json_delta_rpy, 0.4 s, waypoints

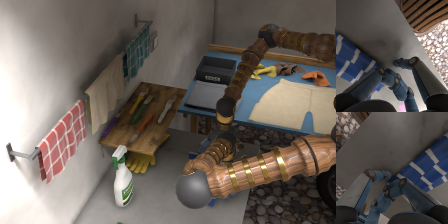R 508 -178 934, 0 1 -100, 99 13 0, 83, tips 0 -17 177, -27 0 110, 0 86 179, 15 0 140. L 461 37 932, 0 0 -100, -100 -10 0, 88, tips 0 17 177, -27 0 110, 0 -90 179, 12 0 140. Base. Camera 279 1205 2206, 27 -76 -59, -95 -32 -1

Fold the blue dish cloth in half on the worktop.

{"right": {"position": {"x": 6.7, "y": -0.3, "z": 14.6}, "rotation": {"roll": 0.0, "pitch": 0.2, "yaw": 0.0}, "thumb": {"thumb_x": 0.0, "thumb_y": 0.1, "thumb_z": 0.0}, "index": {"index_x": 1.1, "index_y": 0.0, "index_z": 3.1}, "middle": {"middle_x": -0.2, "middle_y": -0.3, "middle_z": 0.4}, "ring": {"ring_x": 6.0, "ring_y": 0.0, "ring_z": -10.1}}, "left": {"position": {"x": 7.7, "y": -0.3, "z": 14.8}, "rotation": {"roll": 0.0, "pitch": 0.3, "yaw": 0.0}, "grip": 0.44, "thumb": {"thumb_x": 0.0, "thumb_y": -0.1, "thumb_z": 0.0}, "index": {"index_x": 0.7, "index_y": 0.0, "index_z": 4.2}, "middle": {"middle_x": -0.1, "middle_y": 1.0, "middle_z": 0.1}, "ring": {"ring_x": 5.7, "ring_y": 0.0, "ring_z": -10.7}}, "base": {"forward": 0.1, "left": 0.2, "turn_left": 0.0}}
